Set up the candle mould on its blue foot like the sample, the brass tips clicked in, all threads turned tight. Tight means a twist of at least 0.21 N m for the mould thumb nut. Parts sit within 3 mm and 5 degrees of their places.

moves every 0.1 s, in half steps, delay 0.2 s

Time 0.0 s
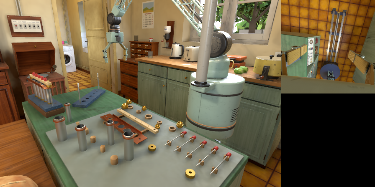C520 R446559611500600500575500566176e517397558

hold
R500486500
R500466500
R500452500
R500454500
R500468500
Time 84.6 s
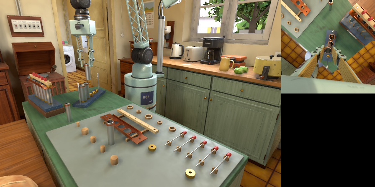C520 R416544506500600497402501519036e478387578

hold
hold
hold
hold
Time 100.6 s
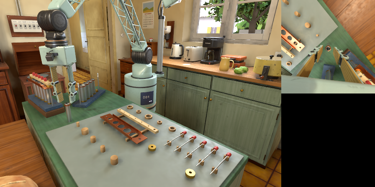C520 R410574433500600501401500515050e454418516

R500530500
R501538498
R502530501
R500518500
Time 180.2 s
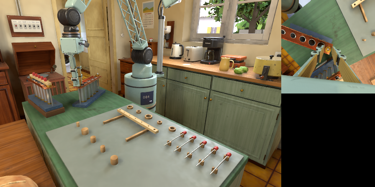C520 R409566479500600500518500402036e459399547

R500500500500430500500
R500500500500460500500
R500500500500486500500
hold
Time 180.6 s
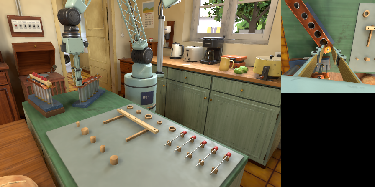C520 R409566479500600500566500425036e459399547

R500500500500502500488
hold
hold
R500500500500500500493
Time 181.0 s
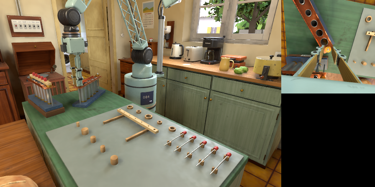C520 R409566479500600500567500426031e459399547

hold
hold
R500500500500534500500
R500502500498566499500
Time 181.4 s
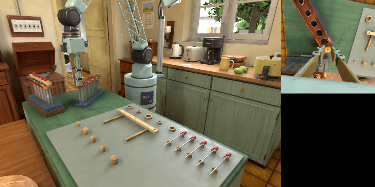C520 R409566479500600500567500426028e459399547

R500502500498580499500
R500502500500582500500
R500500500500582500500
R500500500500580500500
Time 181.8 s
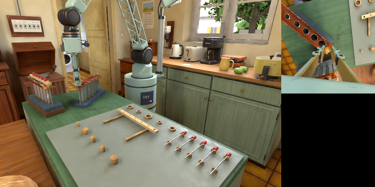C520 R409566479500600500520500402028e459399547

R500500500500582500500
R500500500500582500500
R499500502500580500500
R499500502500580500500
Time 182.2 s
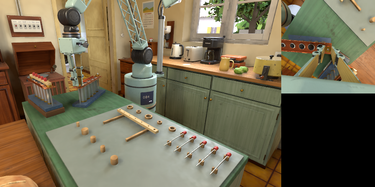C520 R409566479500600500460500408028e459399547

R500500500500580500500
R500500500500582500500
R500500500500582500500
R499500502500582500500
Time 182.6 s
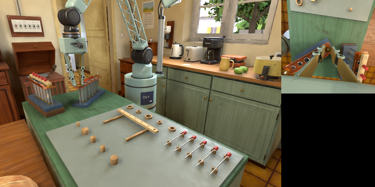C520 R409566478500600500416500446028e459399547

R499500502500580500500
R499500502500580500500
R500500500500580500500
R500500500500580500500
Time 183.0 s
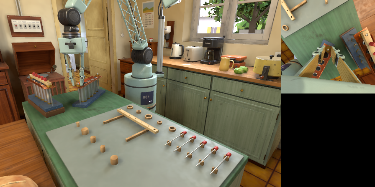C520 R409566479500600500400500504028e459399547

R500500500500580500500
R499500502500582500500
R499500502500582500500
R500500500500582500500
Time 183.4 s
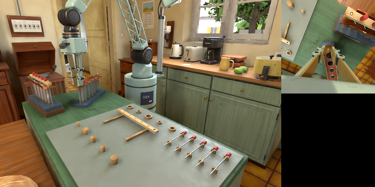C520 R409566479500600500425500566028e459399547

R500500500500580500500
R500500500500580500500
R499500502500582500500
R500500500500582500500
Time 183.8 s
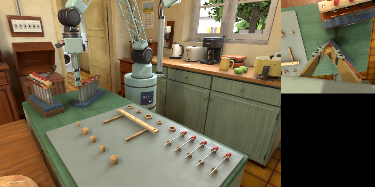C520 R409566479500600500468500595028e459399547

R500500500498580499500
R500500500500580500500
R500500500500582500500
R500500500500582500500
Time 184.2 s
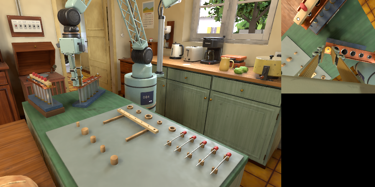C520 R408566479500600500527500596028e459400546

R499500502498582499500
R500500500500580500500
R500500500500580500500
R500500500500580500500
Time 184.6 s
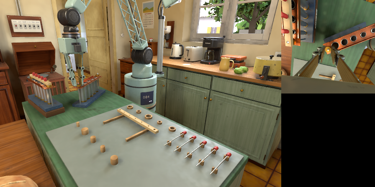C520 R408566479500600500582500558028e459400547

R500500500500582500500
R500500500500582500500
R500500500500580500500
R500500500500582500500
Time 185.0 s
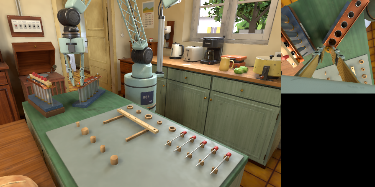C520 R408566479500600500600500509028e459400546

R500500500500576500510
R500500500500548500508
hold
hold
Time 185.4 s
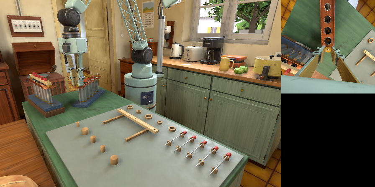C520 R408566479500600500591500459037e459400547

R500500500500494500500
R500500500500466500500
R500500500500436500500
R500500500500420500500
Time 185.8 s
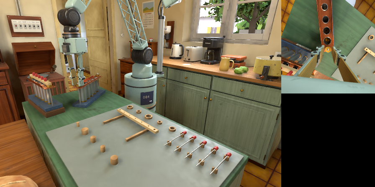C520 R408566479500600500594500467036e459400547

R500500500500418500500
R500500500500418500500
R500500500500418500500
R500500500500420500500
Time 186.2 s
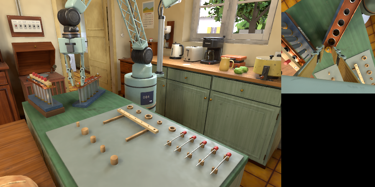C520 R408566479500600500597500526036e459400547

R500500500500420500500
R500500500500420500500
R500500500500418500500
R500500500500418500500
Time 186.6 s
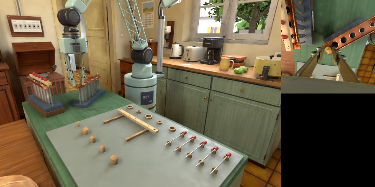C520 R408566479500600500565500576036e459400547

R500500500500420500500
R500500500500420500500
R500500500500420500500
R500500500500418500500
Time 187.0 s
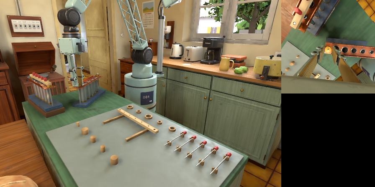C520 R409566479500600500503500600036e459400547

R500500500500418500500
R500500500500420500500
R500500500500420500500
R500500500500420500500
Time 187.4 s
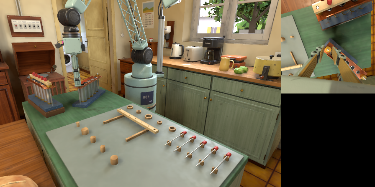C520 R409566479500600500452500588036e459400547

R500500500500418500500
R500500500500418500500
R500500500500420500500
R500500500500420500500
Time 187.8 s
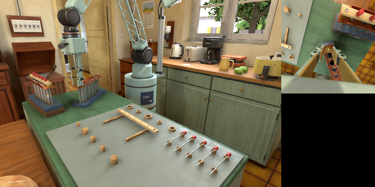C520 R409566479500600500410500544036e459400547

R500500500500420500500
R500500500500418500500
R500500500500420500500
R500500500500420500500
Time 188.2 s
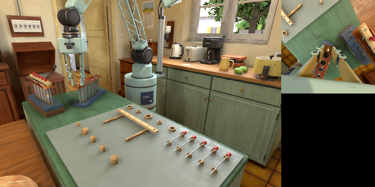C520 R409566479500600500401500486036e459400547

R500500500500418500500
R500500500500418500500
R500500500500420500500
R500500500500420500500
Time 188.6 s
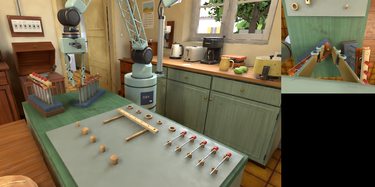C520 R409566479500600500426500432036e459400546

R500500500500418500500
R500500500500418500500
R499500502500420500500
R499500502500420500500
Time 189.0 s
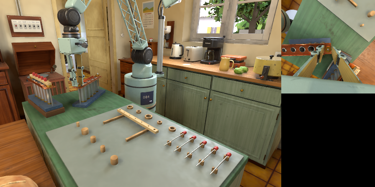C520 R409566478500600500478500402036e459400546

R500500500500420500500
R500500500500418500500
R500502500500418500500
R500502500500424500500
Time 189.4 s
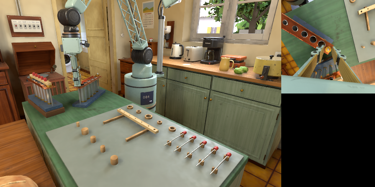C520 R408566479500600500537500407036e459400546

R500500500500454500500
R500500500500484500500
R500500500
R500500500500502500488
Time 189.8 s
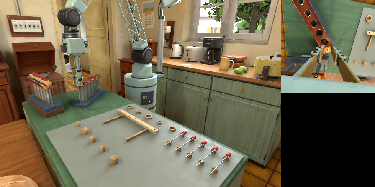C520 R408566479500600500568500427036e459400546

hold
hold
hold
hold
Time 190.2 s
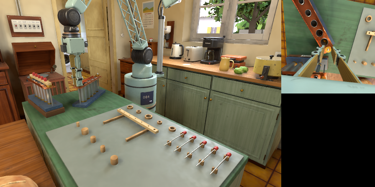C520 R409566479500600500567500426028e459399546

hold
R500500500500500500493
R500500500500500500504
hold
hold
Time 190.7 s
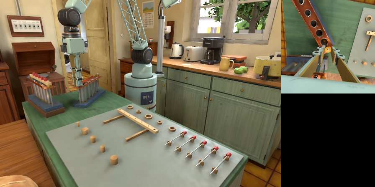C520 R409566479500600500567500426028e459399546

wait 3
R500500500500532500500
R500500500500566500500
R500500500500582500500
R500500500500580500500
R500500500500580500500
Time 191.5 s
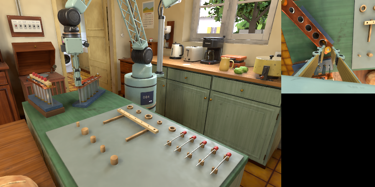C520 R409566479500600500534500406028e459400546

R499500502500582500500
R499500502500582500500
R499500502500580500500
R500500500500580500500
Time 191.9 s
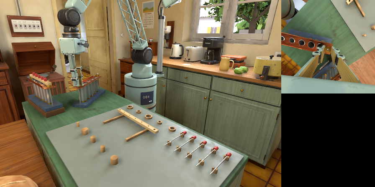C520 R409566478500600500475500403028e459400546

R499500502500582500500
R499500502500582500500
R499500502500582500500
R499500502500580500500
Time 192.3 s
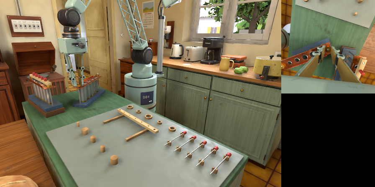C520 R409567478500600500424500435028e459400546

R499500502500580500500
R499500502502580501500
R499500502502580501500
R499500502500582500500
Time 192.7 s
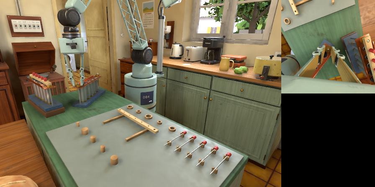C520 R409567478500600500401500489028e459400546

R501500503500582500500
R501500503500582500500
R499500502502580501500
R499500502500580500500
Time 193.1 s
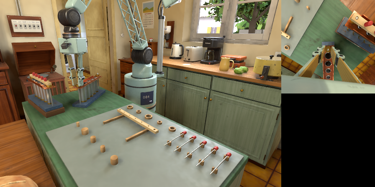C520 R408567478500600500412500547028e459399547

R501500503500580500500
R501500503500582500500
R502500501501582498500
R500500500501582498500
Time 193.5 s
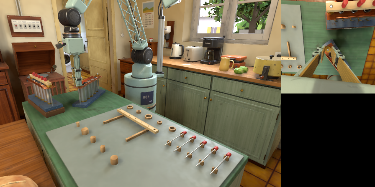C520 R408567479499600499454500589028e459399547

R500500500501580498500
R501500503500580500500
R502500501500582500500
R502500501500582500500
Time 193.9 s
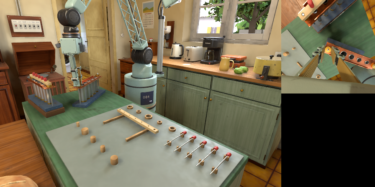C520 R408567479500600500513500599028e459400546

R500500500500580500500
R500500500500580500500
R500500500500580500500
R500500500500582500500
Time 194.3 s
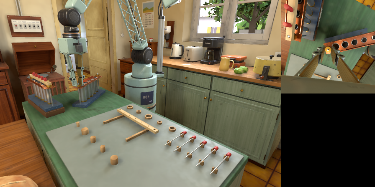C520 R408567479500600500567500574028e459400546

R500500500500582500500
R500500500500580500500
R500500500500580500500
R500500500500582500500
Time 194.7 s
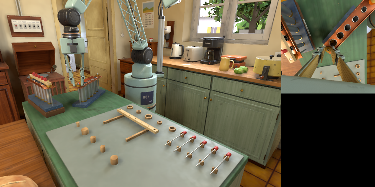C520 R408567479500600500599500516028e459400546

R500500500500582500500
R500500500500576500510
R500500500500546500508
R500500500500516500500
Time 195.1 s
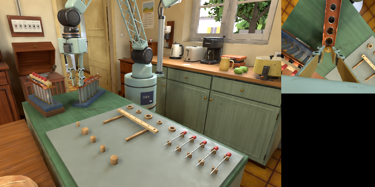C520 R409567479500600500594500465028e459400546

hold
R500500500500494500500
R500500500500466500500
R500498500500436500500
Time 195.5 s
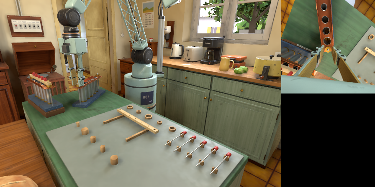C520 R408567479500600500591500459036e459400546

R500498500500422500500
R500498500500418500500
R500500500500418500500
R500500500500418500500
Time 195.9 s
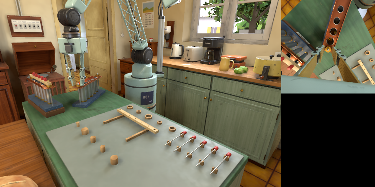C520 R408566479500600500599500511036e459400546

R500500500500420500500
R500500500500420500500
R500500500500420500500
R500500500500418500500
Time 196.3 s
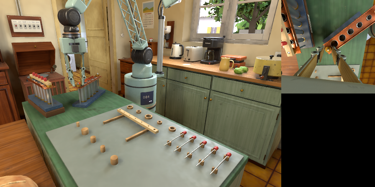C520 R409566479500600500576500565036e459399547

R500500500500418500500
R500500500500420500500
R500500500500420500500
R500500500500420500500
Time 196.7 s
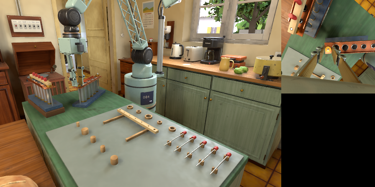C520 R409566479500600500525500597036e459399547

R500500500500418500500
R500500500500418500500
R500500500500420500500
R500500500500420500500
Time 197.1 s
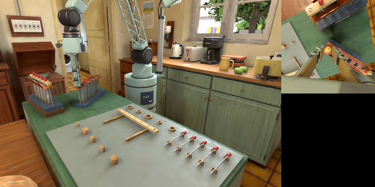C520 R409566479500600500459500591036e459399547

R500500500502418501500
R500500500502420501500
R500500500500420500500
R499500502500418500500
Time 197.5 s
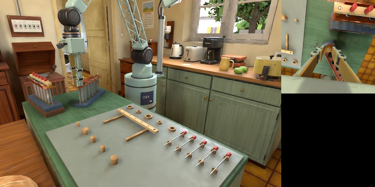C520 R409566479500600500419500558036e459399547

R500500500500418500500
R501500498500420500500
R500500500500420500500
R500500500500420500500
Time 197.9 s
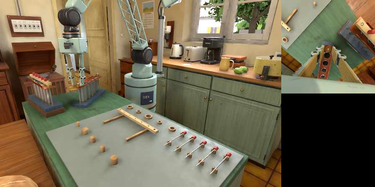C520 R409566479500600500400500501036e459399547

R500500500500418500500
R500500500500418500500
R500500500500420500500
R500500500500420500500
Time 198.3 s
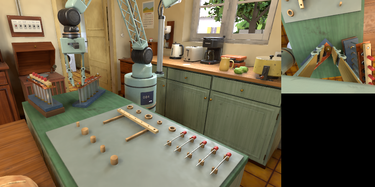C520 R409566479500600500417500444036e459399547

R500500500500420500500
R500500500500418500500
R500500500500420500500
R500500500500420500500
